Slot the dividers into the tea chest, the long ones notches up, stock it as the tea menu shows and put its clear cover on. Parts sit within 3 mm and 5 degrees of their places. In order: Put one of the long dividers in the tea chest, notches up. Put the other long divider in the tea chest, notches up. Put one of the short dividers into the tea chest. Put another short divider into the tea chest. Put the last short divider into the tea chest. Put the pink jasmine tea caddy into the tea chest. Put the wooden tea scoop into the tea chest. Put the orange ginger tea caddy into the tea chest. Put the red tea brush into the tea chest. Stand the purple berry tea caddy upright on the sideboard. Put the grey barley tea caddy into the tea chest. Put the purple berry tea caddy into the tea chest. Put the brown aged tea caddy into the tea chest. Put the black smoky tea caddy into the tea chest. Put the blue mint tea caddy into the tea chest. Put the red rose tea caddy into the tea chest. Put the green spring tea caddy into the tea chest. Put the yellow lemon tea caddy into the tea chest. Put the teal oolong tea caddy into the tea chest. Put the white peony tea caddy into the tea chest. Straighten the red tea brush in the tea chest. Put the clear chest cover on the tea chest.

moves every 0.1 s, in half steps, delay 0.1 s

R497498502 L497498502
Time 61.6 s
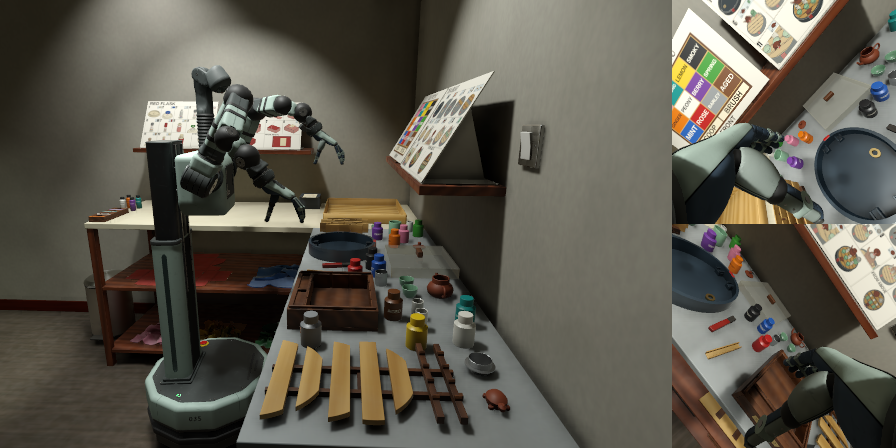C515 R461569525500600500600500507081t513490603i518589604m503590605r489590602e421485570 L491538619499600501400499493081t513510603i518411604m503411605r489410602e416489663

hold
Li501500500r500509501
Lm501500500r500536496
Li502500500m502500500r502553473
Lr502543457
R498498501 Lr502519463
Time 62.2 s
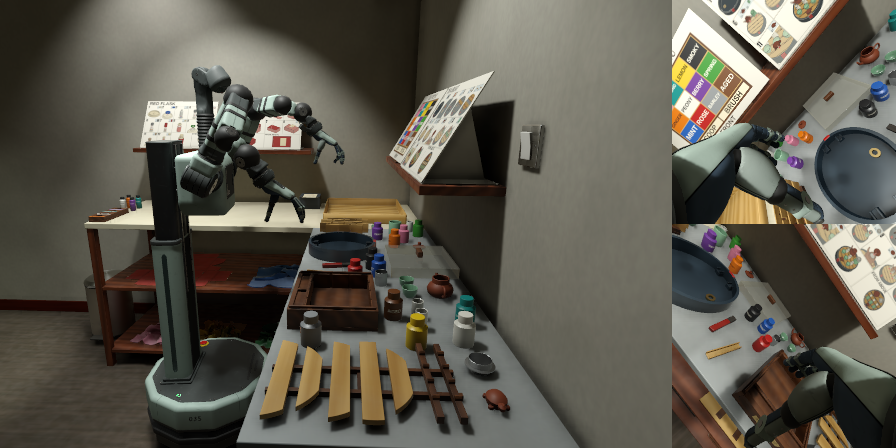C515 R461569525500600500600500507081t513490603i518589604m503590605r489590602e421485570 L491538619499600501400499493081t513510603i519411604m505411605r490458587e416489663

hold
Lr500501494
Lr500500496
Lr500499497
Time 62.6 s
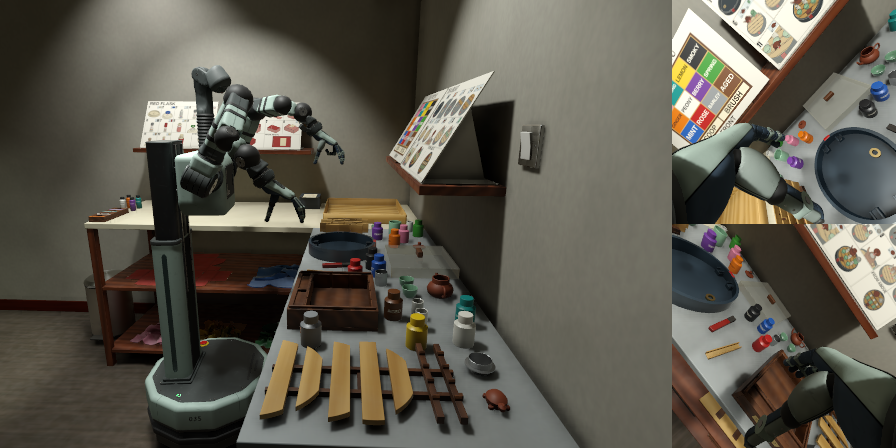C515 R461569525500600500600500507081t513490603i518589604m503590605r489590602e421485570 L491538619499600501400499493081t513511603i520411604m505411605r491467558e416489663

Ri501500500r500491501
Rm501500500r500464495
Ri502500500m502500500r502447472
Rr502458456
